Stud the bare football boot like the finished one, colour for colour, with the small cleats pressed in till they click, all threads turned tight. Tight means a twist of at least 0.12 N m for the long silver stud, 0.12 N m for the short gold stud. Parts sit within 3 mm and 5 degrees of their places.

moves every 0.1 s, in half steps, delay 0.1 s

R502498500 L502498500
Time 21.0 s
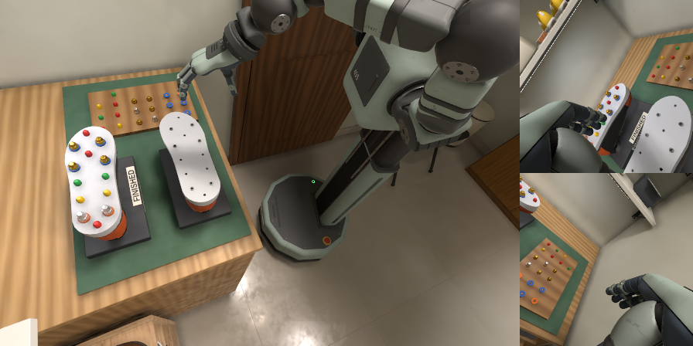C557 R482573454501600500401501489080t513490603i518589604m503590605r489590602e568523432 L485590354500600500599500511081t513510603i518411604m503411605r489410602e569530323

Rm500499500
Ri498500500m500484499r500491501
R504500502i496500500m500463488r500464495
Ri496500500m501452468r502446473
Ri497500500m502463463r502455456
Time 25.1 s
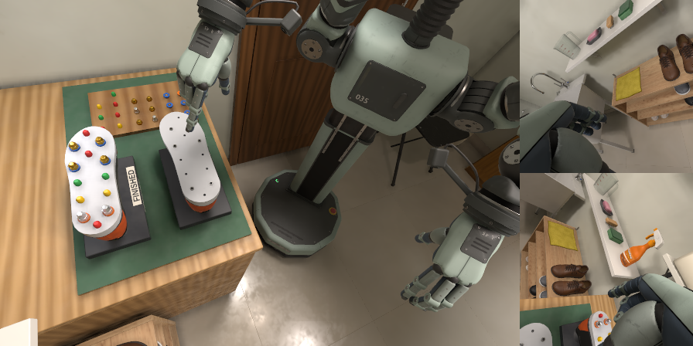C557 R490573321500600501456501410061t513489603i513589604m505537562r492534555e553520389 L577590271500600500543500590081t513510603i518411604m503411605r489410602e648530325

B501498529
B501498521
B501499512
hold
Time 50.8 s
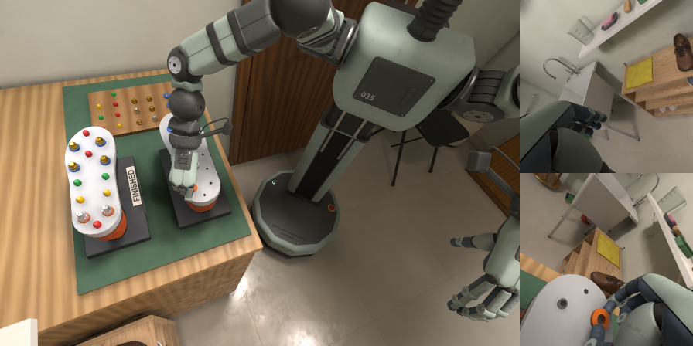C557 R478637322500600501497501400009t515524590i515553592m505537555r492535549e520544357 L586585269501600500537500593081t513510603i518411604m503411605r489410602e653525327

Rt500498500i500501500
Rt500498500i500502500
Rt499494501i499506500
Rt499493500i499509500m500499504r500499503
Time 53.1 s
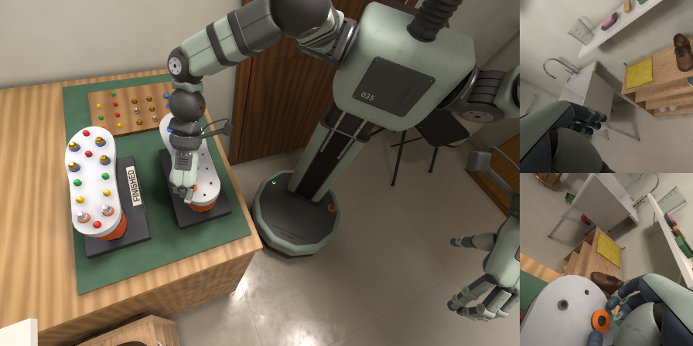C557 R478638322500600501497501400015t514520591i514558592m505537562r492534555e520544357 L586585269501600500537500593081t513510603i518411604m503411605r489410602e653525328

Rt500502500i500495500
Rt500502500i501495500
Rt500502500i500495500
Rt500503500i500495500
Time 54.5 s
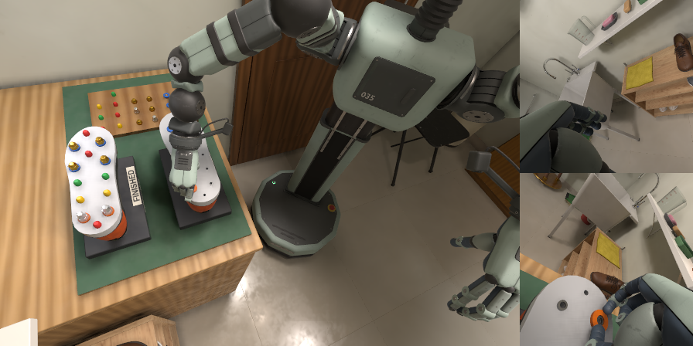C557 R478637322500600501497501400008t514524591i515553592m505537557r492534551e520544357 L586585269501600500537500593081t513510603i518411604m503411605r489410602e653525327

hold
Rt500498500i500501500
Ri500502500
Rt500497500i500505500m500500502r500500501
Rt499493501i499508500m500500503r500500502
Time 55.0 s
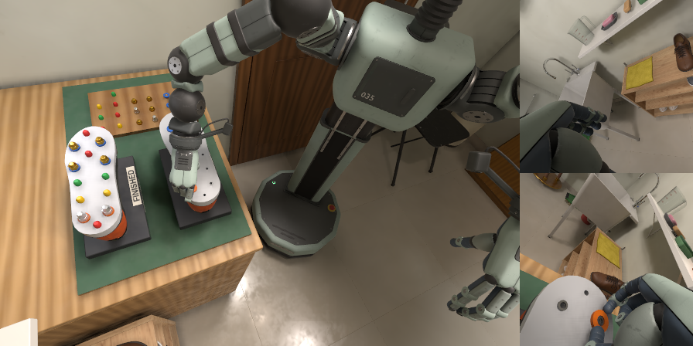C557 R478637322500600501497501400011t514522591i515555592m505537558r492534552e520544357 L586585269501600500537500593081t513510603i518411604m503411605r489410602e653525328

Rt499495500i499507499m500500503r500500502
R502494502m500500502r500500502
R502492502m500500502
R502488502r500500501
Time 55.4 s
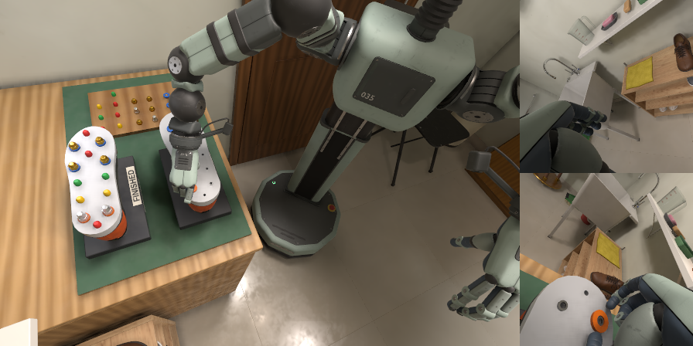C557 R478637322500600501497501400020t514517591i514562591m505537561r492534555e521543357 L586585269501600500537500593081t513510603i518411604m503411605r489410602e653525328

R502486502
R502490504
hold
hold
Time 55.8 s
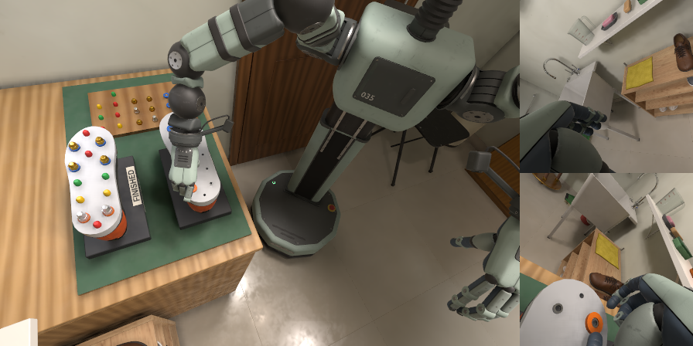C557 R478635322500600501497501400020t513517591i514562591m505537562r492534555e521542358 L586585269501600500537500593081t513510603i518411604m503411605r489410602e653525328

hold
R500480504
R499464514500504500500
R493466541500508500500
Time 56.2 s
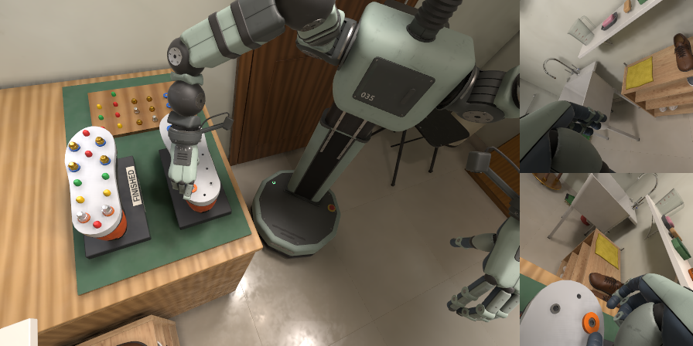C557 R477630324500600501495501400020t513517591i514562591m505537562r492534555e522539359 L586585269501600500537500593081t513510603i518411604m503411605r489410602e653525328

R490478571500512500500
R484490594500514500500
R479496604500516500500e474488528
R477500606500518500500
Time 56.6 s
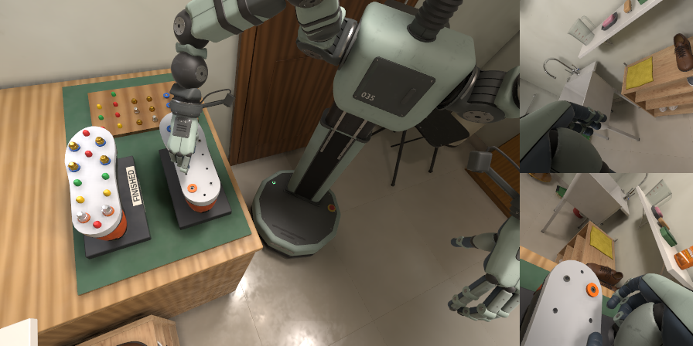C557 R474628342499600500485500401020t513517591i514562591m505537562r492534555e519535366 L586585269501600500537500593081t513510603i518411604m503411605r489410602e653525328

R479500606500518500500
R481500608500518500500
R481500608500518500500
R481498606500518498500
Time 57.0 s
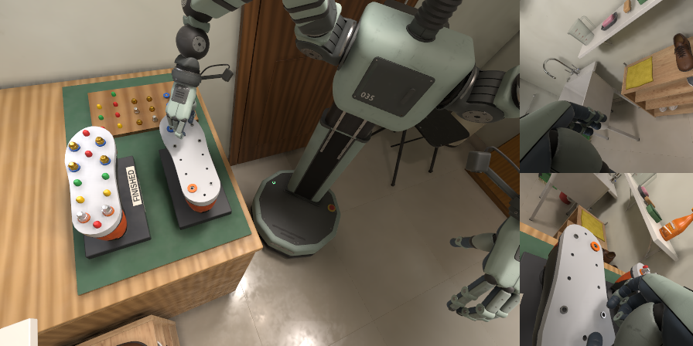C557 R469628365499600500471500404020t513517591i514562591m505537562r492534555e510532377 L586585269501600500537500593081t513510603i518411604m503411605r489410602e653525328

R479498608502518498500
R479500606502518500500
R481506604500518502500e460508553
R482520602500518500500
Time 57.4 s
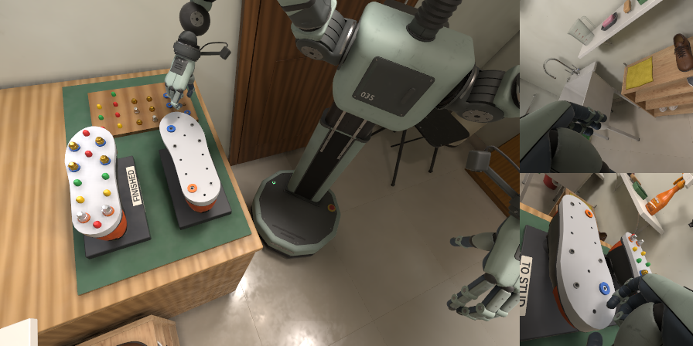C557 R463629392499600500456500410020t513517591i514562591m505537562r492534555e502532390 L586585269501600500537500593081t513510603i518411604m503411605r489410602e653525327

R482538596500518500500
R483558586500518500500
R486574573500518500500
R489586559502518502500
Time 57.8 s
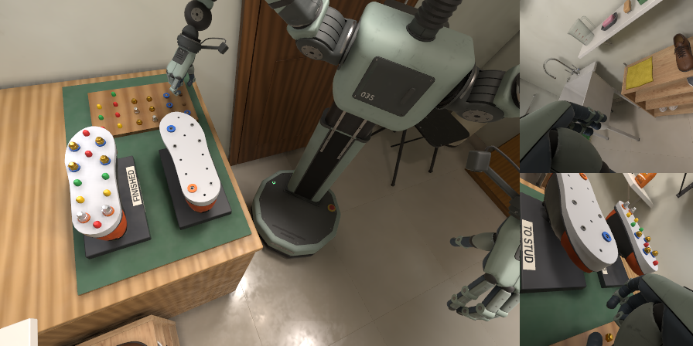C557 R460641408500600500446500416020t513517591i514562591m505537562r492534555e489541405 L586585269501600500537500593081t513510603i518411604m503411605r489410602e653525327

R492592543502518502500
R496584526500516500500
R501572514500514500500
R502554506500512502500
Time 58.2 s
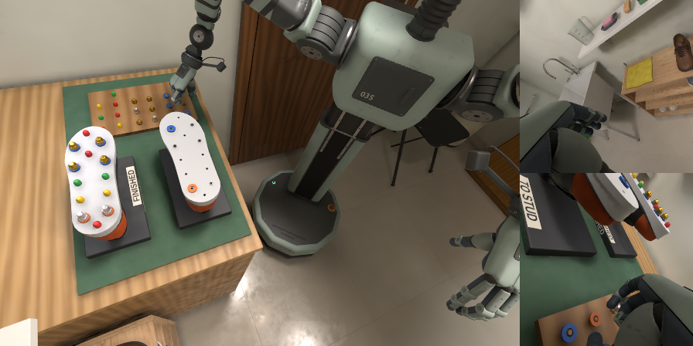C557 R458661415500600501435501424020t513517591i514562591m505537562r492534555e481554415 L586585269501600500537500593081t513510603i518411604m503411605r489410602e653525327

R502536502
R502524502500502500500
R502516502
hold
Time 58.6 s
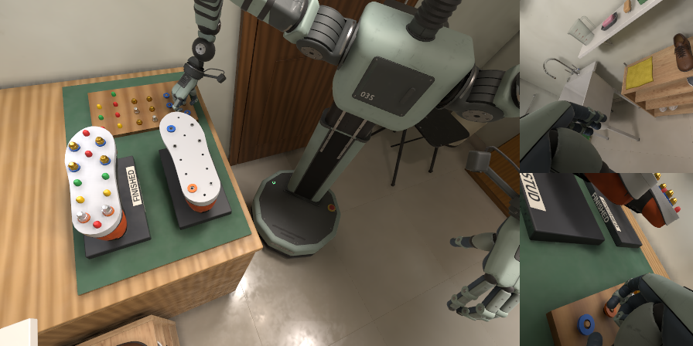C557 R458667415500600501433500425020t513517591i514562591m505537562r492534555e479559418 L586585269501600500537500593081t513510603i518411604m503411605r489410602e653525327

hold
hold
R504508500
R504518500
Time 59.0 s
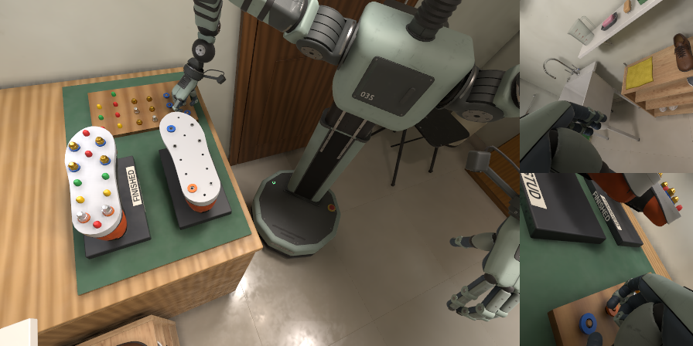C557 R458668415500600501434500425020t513517591i514562591m505537562r492534555e479559418 L586585269501600500537500593081t513510603i518411604m503411605r489410602e653525327

R502520500
R502516500
R502512502
R502506502
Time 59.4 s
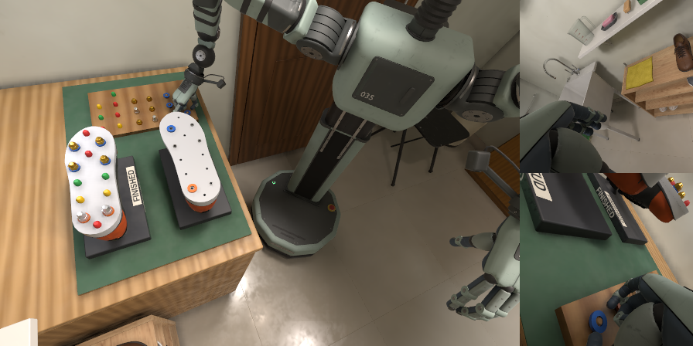C557 R458672415500600501433501425020t513517591i514562591m505537562r492534555e478562420 L585585269501600500537500593081t513510603i518411604m503411605r489410602e653525327

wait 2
Rt500502500i500499500
Rt501505500i501495500
R502500500
Ri500495500
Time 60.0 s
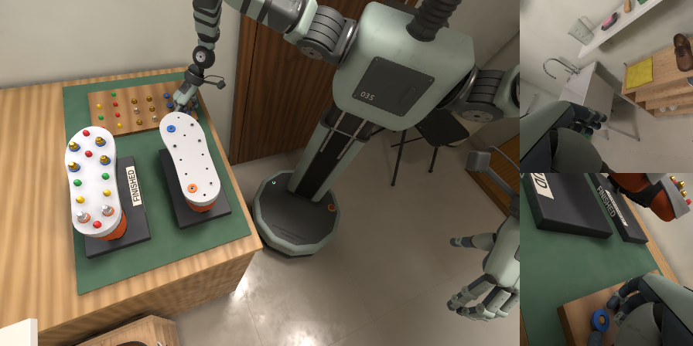C557 R458672415500600501433501425016t514519591i514560591m505537562r492534555e478563420 L586585269501600500537500593081t513510603i518411604m503411605r489410602e653525327

Rt500502500i500495500
hold
Rt500502500i500495501
Rt500503500i500495501
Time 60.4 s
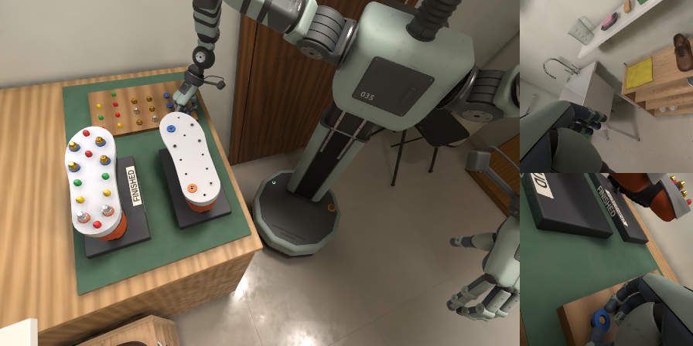C557 R458672415500600501433500425011t514522591i515554591m505537562r492534555e478563420 L586585269501600500537500593081t513510603i518411604m503411605r489410602e653525327

Ri500497500
Rt500500499i500498498
Rt501503498i501496497m500500497r500500498
hold
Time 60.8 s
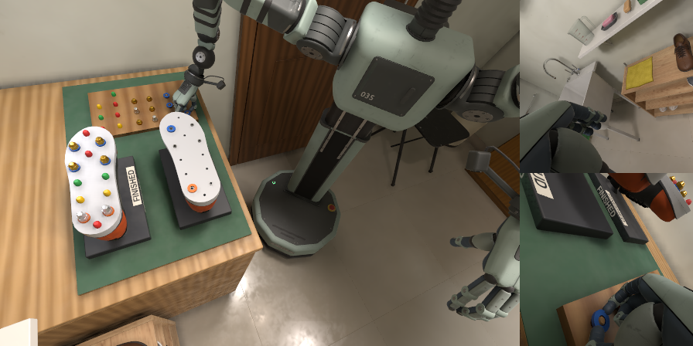C557 R458672415500600501433501425009t514523590i515552591m505537562r492534555e478563420 L586585269501600500537500593081t513510603i518411604m503411605r489410602e653525327

Rt501504499i501496499r500500497
Rm500500497
Rt500503499r500500498
Rm500500497r500500498
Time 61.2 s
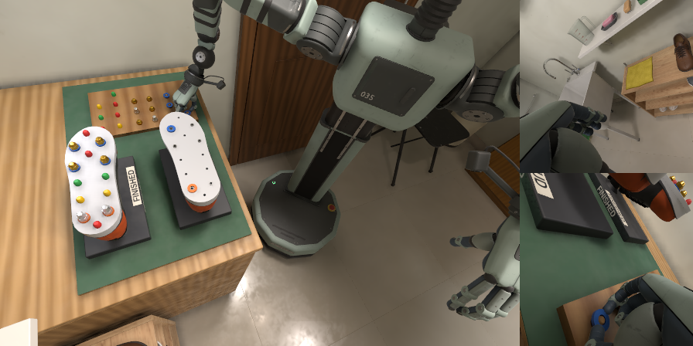C557 R458672415500600501433500425008t515524591i515552592m505537558r492534552e478563420 L586585269501600500537500593081t513510603i518411604m503411605r489410602e653525327

hold
R502498502m500500497r500500498
R502496502
R502492500
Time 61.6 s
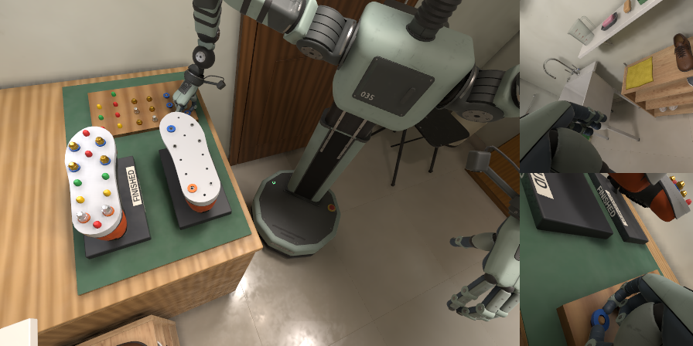C557 R458672415500600501433501425008t515524591i515552592m506537555r492534550e478563420 L586585269501600500537500593081t513510603i518411604m503411605r489410602e653525327

R502486500i500495498m500501499r500501499
R502482502
R502480502
R502482502
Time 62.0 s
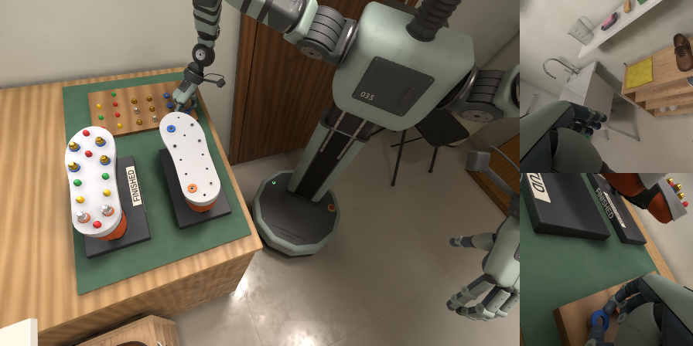C557 R458669415500600501434500425009t515524591i515552592m506538554r492535549e479560418 L586585269501600500537500593081t513510603i518411604m503411605r489410602e653525327

R502488500
hold
R502498502
hold
R502496502
R502486502
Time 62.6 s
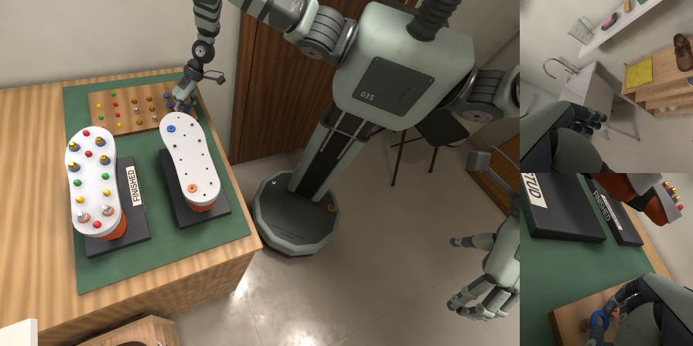C557 R458667415500600501433500425009t515524591i515552592m506538554r492535549e479559418 L586585269501600500537500593081t513510603i518411604m503411605r489410602e653525327

R504470502
R504454500
R506442496
R505424492
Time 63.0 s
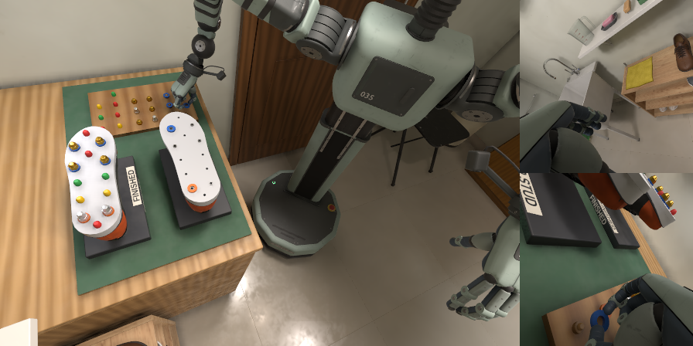C557 R458658415500600501433500425009t515524591i515552592m506538554r492535549e482553413 L586585269501600500537500593081t513510603i518411604m503411605r489410602e653525327

R509412483
R513410469
R516416456
R519426444
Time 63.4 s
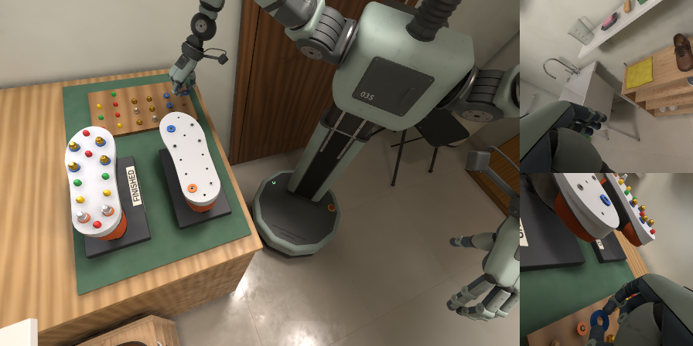C557 R460641409499600501433500425009t515524591i515552592m506538554r492535549e492539401 L586585269501600500537500593081t513510603i518411604m503411605r489410602e653525327

R523436434
R526452424
R527468417
R527484413502500500500
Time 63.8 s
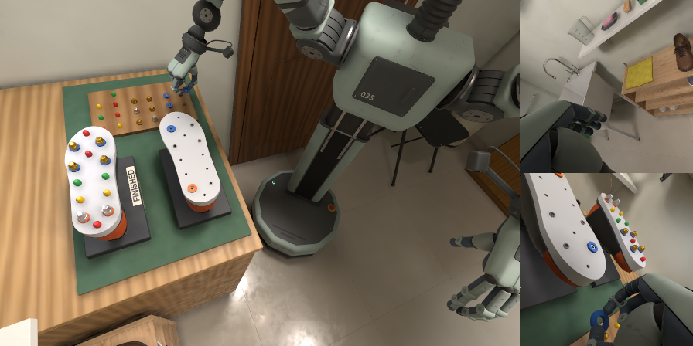C557 R464629393500600501433500425009t515524591i515552592m506538554r492535549e506530385 L586585269501600500537500593081t513510603i518411604m503411605r489410602e652525327

R529494411
R526506422
R521516440
R513522465
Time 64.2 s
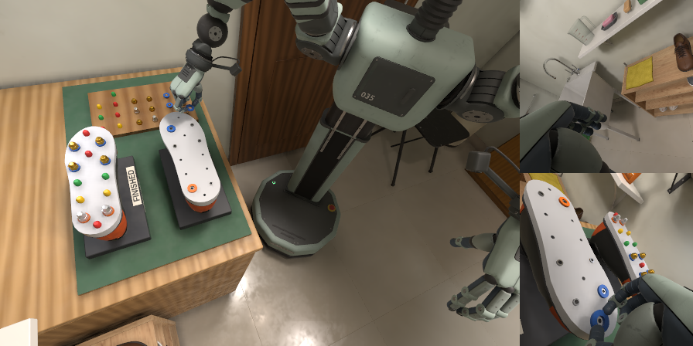C557 R470630373500600501433501425009t515524591i515552592m506538554r492535549e517532371 L586585269501600500537500593081t513510603i518411604m503411605r489410602e653525327

R505524486
R500520498498500500500
R500512502
R502506502
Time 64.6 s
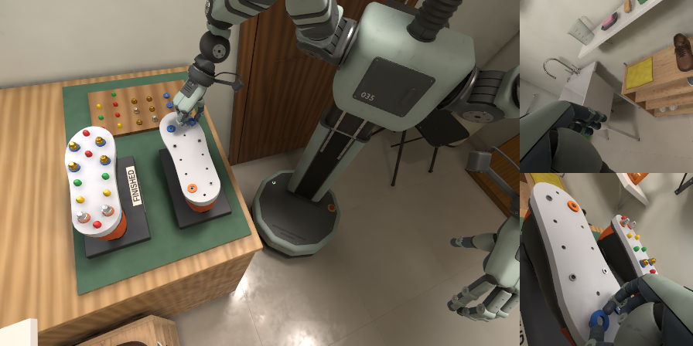C557 R470634371500600501433500425009t515524591i515552592m506538554r492535549e515535369 L586585269501600500537500593081t513510603i518411604m503411605r489410602e653525328

hold
hold
hold
R502502502
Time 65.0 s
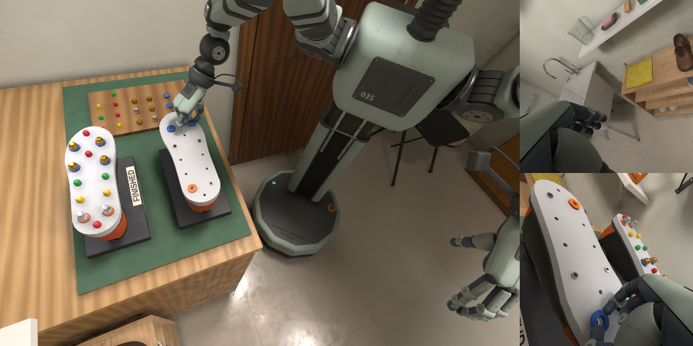C557 R471635371500600501433500425009t515524591i515552592m506538554r492535549e514535369 L586585269501600500537500593081t513510603i518411604m503411605r489410602e653525327

R502506502
R500506502
R500504502
R502504502
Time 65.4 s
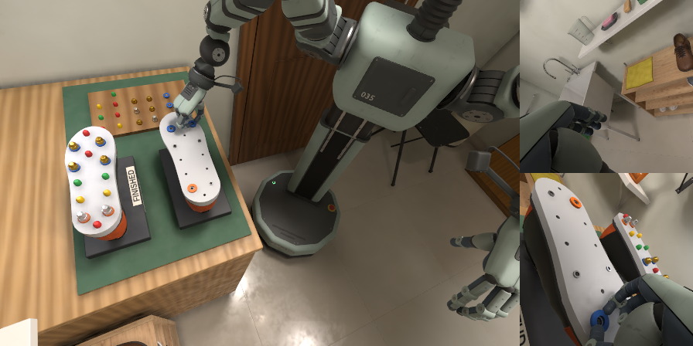C557 R470636371500600501433500425009t515524591i515552592m506538554r492535549e513536369 L586585269501600500537500593081t513510603i518411604m503411605r489410602e653525327

R504504504
hold
hold
hold
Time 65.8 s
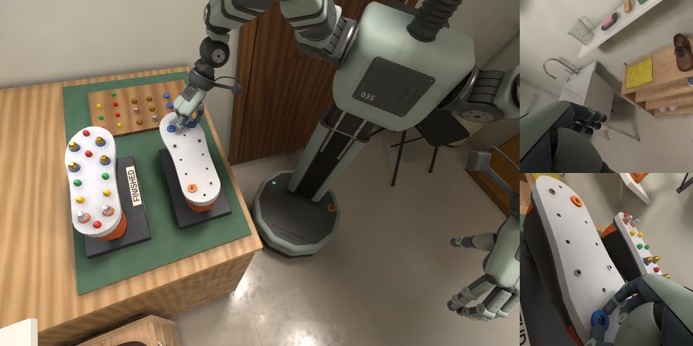C557 R471637371500600501433500425009t515524591i515553592m506538554r492535549e513536369 L586585269501600500537500593081t513510603i518411604m503411605r489410602e653525327

R502500502t499502499i500497499
R502498502t500500501i500499500
Rt500499500i500501500
hold
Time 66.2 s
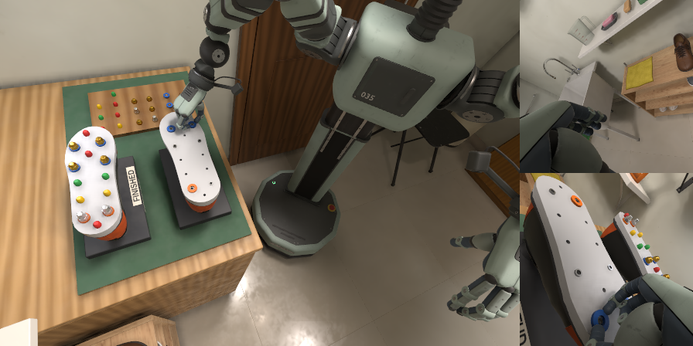C557 R471637371500600501433500425009t514523591i515553592m506538554r492535549e513536369 L586585269501600500537500593081t513510603i518411604m503411605r489410602e653525327

Rt500498500i500502500
Rt500498500
Rt499495500i499506500m500500501r500500501
Rt499494500i499508499m500499504r500499504
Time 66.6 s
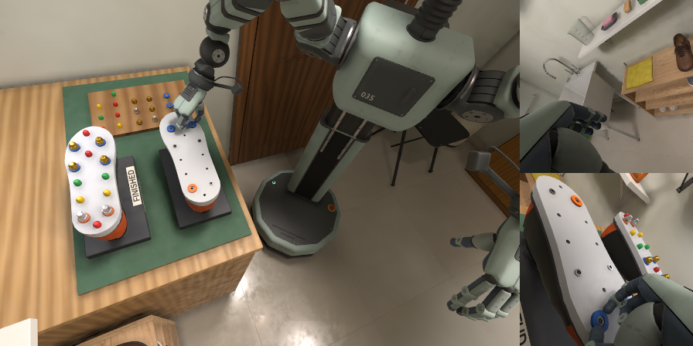C557 R471637371500600501433500425012t514521591i515555592m506538554r492535549e513536369 L586585269501600500537500593081t513510603i518411604m503411605r489410602e653525327

R502496502t499496500m500500505r500499505
R502492502i500503499m500500505
R502488502m500500505r500500503
R502486502
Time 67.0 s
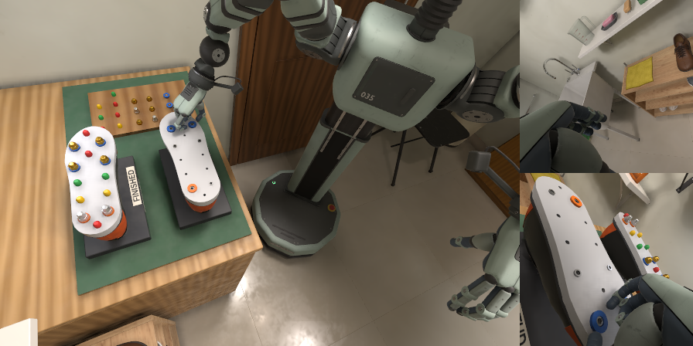C557 R471636371500600501433500425020t513517591i514562591m505537560r492534554e514535369 L586585269501600500537500593081t513510603i518411604m503411605r489410602e653525327

R502488502
Rr500500501
hold
hold
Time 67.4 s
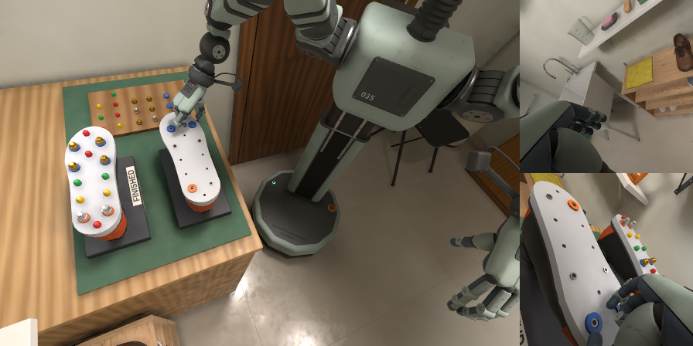C557 R471634371500600501433500425020t513517591i514562591m505537562r492534555e515534369 L586585269501600500537500593081t513510603i518411604m503411605r489410602e653525327

R500484504500502500500
R497468510500504500500
R487466531500506500500
R474476554500508500500
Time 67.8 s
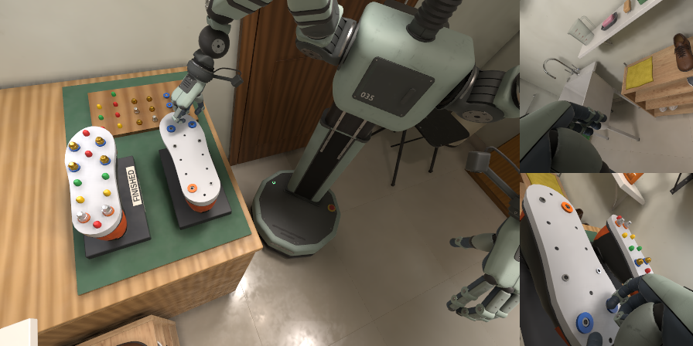C557 R469629374500600501431500427020t513517591i514562591m505537562r492534556e517531372 L586585269501600500537500593081t513510603i518411604m503411605r489410602e653525327

R464488573500508500500
R457500584500510500500e446504551
R455514586500510500500e440516551
R457526582500510500500
